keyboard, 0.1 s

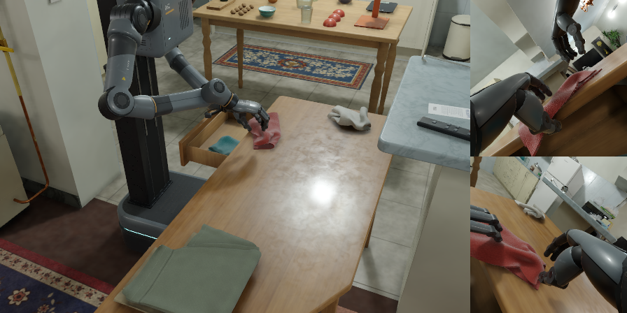R 66 851 1433, 25 97 2, 97 -25 5, 34, tips 16 22 124, 26 72 125, 6 73 125, -15 73 121. L 67 926 1580, 66 65 -38, -56 76 32, 58, tips 17 -11 124, 27 -83 125, 6 -87 124, -16 -85 121. Base. Camera 1657, -1 57 82, 100 1 0

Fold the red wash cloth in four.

L> a1 r2 w1 x7 thumb 0 -8 0 index -1 6 0 middle 0 2 0 ring 1 3 0
